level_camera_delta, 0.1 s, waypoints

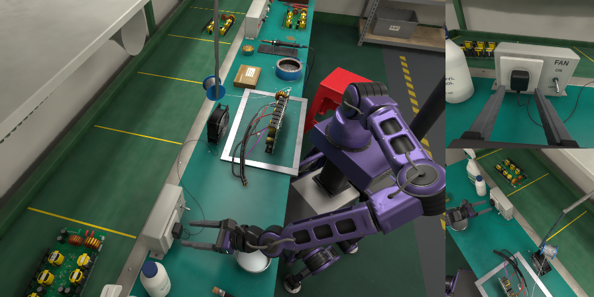R -88 777 358, -91 34 24, 25 0 97, 52. Camera 840, 1 75 66, 100 -1 0

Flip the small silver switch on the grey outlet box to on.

R511503506498500493460
